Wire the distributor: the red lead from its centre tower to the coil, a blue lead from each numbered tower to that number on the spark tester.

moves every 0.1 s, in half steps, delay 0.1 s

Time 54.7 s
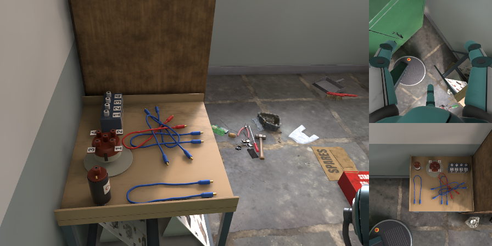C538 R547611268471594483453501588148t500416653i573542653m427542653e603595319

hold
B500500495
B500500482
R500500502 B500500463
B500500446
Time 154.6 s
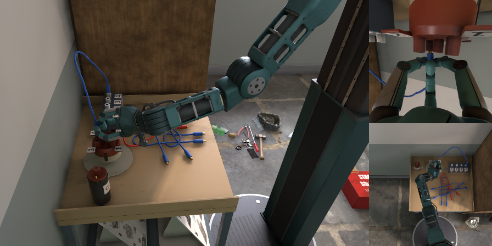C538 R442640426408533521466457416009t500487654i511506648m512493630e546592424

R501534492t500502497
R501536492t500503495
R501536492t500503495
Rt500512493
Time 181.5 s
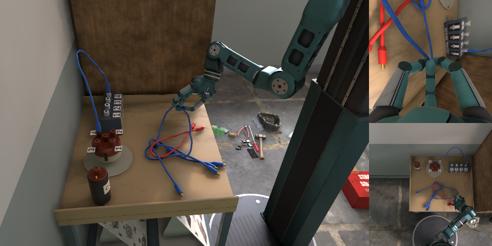C538 R501654478424564490444444561006t500491652i510506654m511493630e585609452

R468462512499524504500
R473454508499520506500
R477446503501516508500
R482440500501512510500
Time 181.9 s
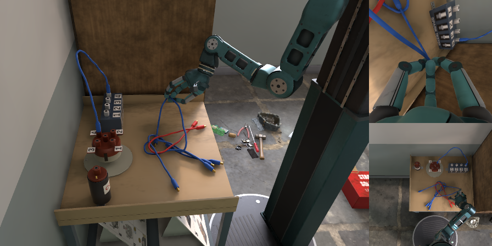C538 R494646481422562503457443570006t500491652i510506654m511493630e584609452

R483438494501510510500
R485436494499508510500
R485436494501508510500
R484436496501508510500
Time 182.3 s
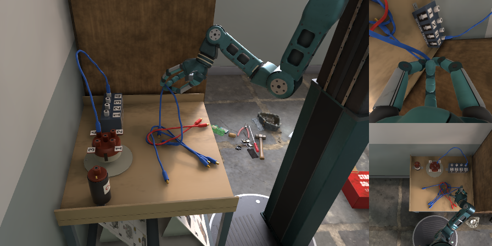C538 R491633480418557509467441573005t500491652i510506654m511493630e583609451

R483436494501510510500
R482436496501510510500
R487444494501508510500
R488454496499506508500
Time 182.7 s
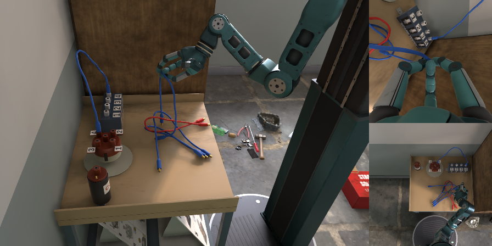C538 R487620480416551515476438575005t500491652i509505654m511493630e581608452

R492468497499504506500
R494478499499502504500
R498490500
hold
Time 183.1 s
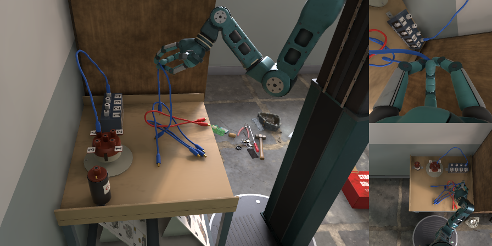C538 R485613479414548518481438576005t500491652i509505653m511493630e580608453

R500500498
hold
hold
hold
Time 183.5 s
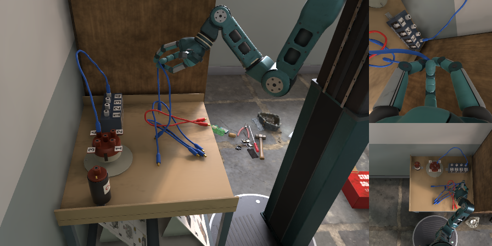C538 R485612479414548518481438576005t500491652i509505653m511493630e579608453

R501500492
R500500482502496500500
R503500466502494500500
R503500452500490500500
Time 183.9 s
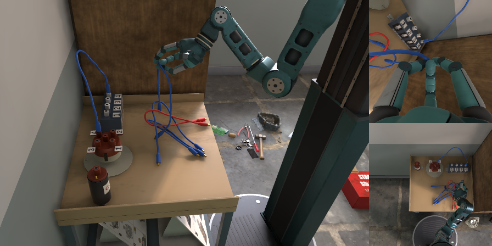C538 R485612477414548516480437575005t500491652i509505653m511493630e580608452

R504498440500488500500
R503498436500488500500
R501498434500488500500
R499496431500486502500
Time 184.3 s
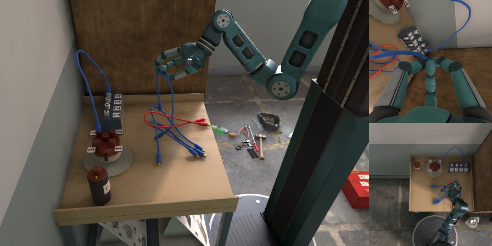C538 R486612464413548510474437574005t500491652i509505653m511493630e582609449

R500494429500484502500
R500492429500484500500
R497492431500486500500
R496492437500486500500
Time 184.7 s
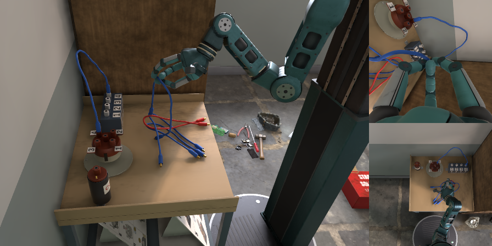C538 R486611450412547501467437570005t500491652i509505653m511493630e584609447

R499494451498490500500
R498494467498492500500
hold
hold
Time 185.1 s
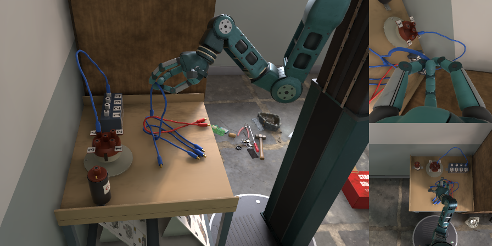C538 R485609440412547495463438569005t500491652i509505653m511493630e583609446

R500500500
hold
hold
R502494500500500502500
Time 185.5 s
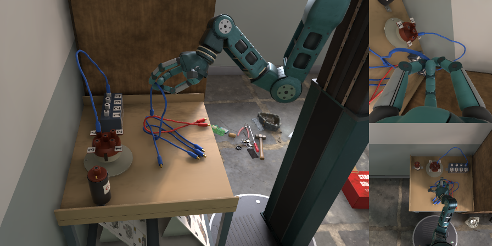C538 R485609440412547495462438568005t500491652i509505653m511493630e583609446

R502484502497502506500
R504468503495504509500
R504454503494506513500
R504444503494506515500
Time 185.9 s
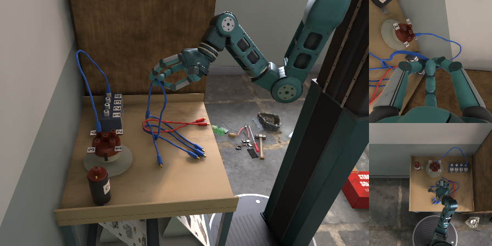C538 R486605441410543495466438571005t500491652i509505653m511493630e583609446

R504440503492506517500
R503444490492502515500
R504454472492500511500
R501470446494494503500
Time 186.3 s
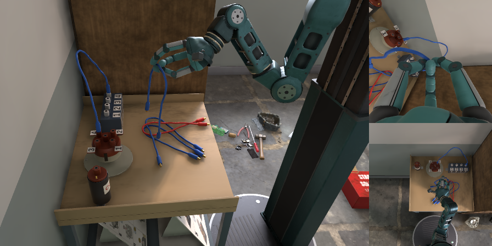C538 R486593439406533496475438575005t500491652i509505653m511493630e583609446

R501486421495490495500
R499498401495486489500
R501502391496484485500
R501504389496482485500
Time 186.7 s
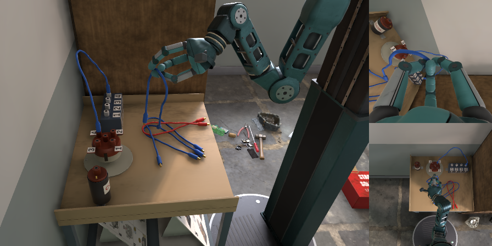C538 R486591423408537488468442575005t500491652i509505653m511493630e579608444

R499504391496482485500
R500504397496482487500
R500502409496484487500
R501502432497488492500
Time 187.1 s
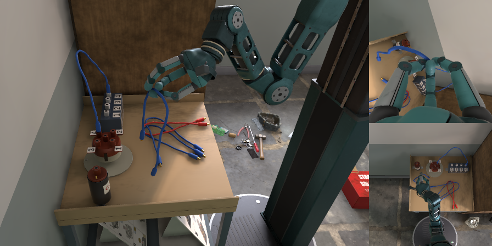C538 R487592401414545477453448572005t500491652i509505653m511493630e571606439

R500502456497492494500
R501500480
hold
hold
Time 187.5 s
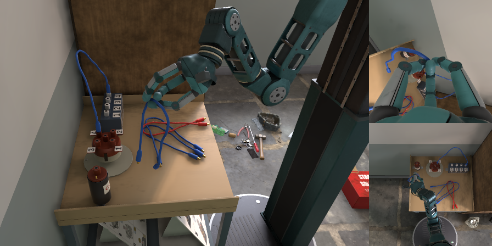C538 R487592392417548472448451570005t500491652i509505653m511493630e567605435

R500500502
hold
hold
hold
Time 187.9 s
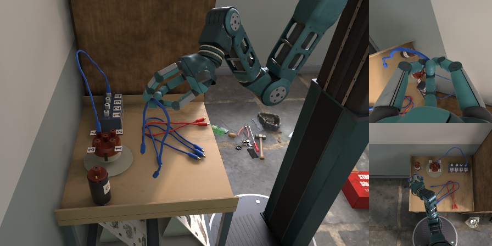C538 R487592393417548472448451570005t500491652i509505653m511493630e567605435

hold
hold
hold
hold
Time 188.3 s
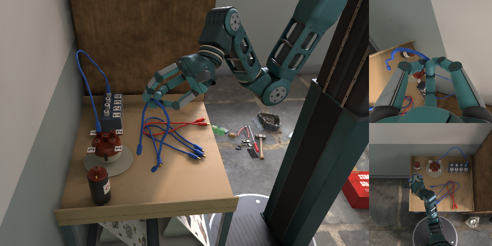C538 R487592393417548472448451570005t500491652i509505653m511493630e567605435

hold
hold
hold
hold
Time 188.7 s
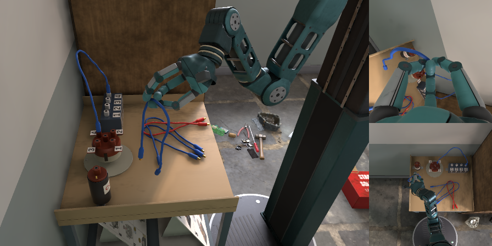C538 R487592393417548472448451570005t500491652i509505653m511493630e567605435

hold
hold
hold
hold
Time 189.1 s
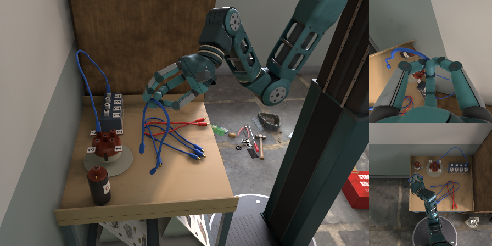C538 R487592393417548472448451570005t500491652i509505653m511493630e567605435

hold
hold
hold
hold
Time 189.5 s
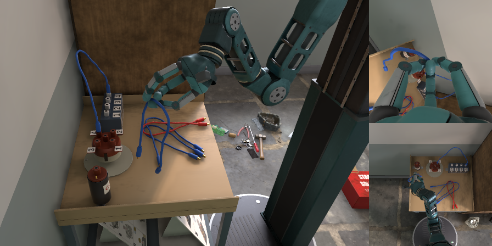C538 R487592393417548472448451570005t500491652i509505653m511493630e567605435

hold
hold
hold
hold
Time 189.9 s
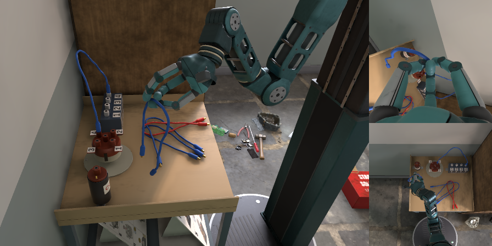C538 R487592393417548472448451570005t500491652i509505653m511493630e567605435

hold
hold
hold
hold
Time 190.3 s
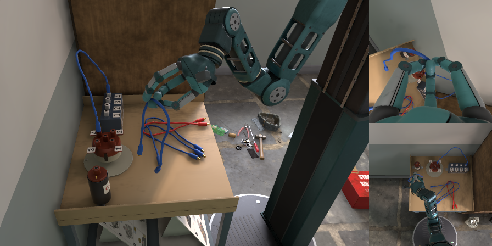C538 R487592393417548472448451570005t500491652i509505653m511493630e567605435

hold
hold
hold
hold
